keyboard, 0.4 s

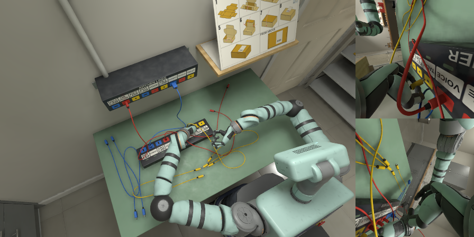R 141 836 325, -84 50 22, -25 0 -97, 13, tips 14 21 91, 14 57 91, 5 37 62. L 26 924 437, -25 68 69, -95 -4 -30, 2, tips 17 -28 90, 16 -47 90, 5 -38 52. Base. Camera 1806, -3 88 47, 100 3 0

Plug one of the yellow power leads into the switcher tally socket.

L> a1 f9 k2 x2 thumb -3 -1 0 index 0 -2 2
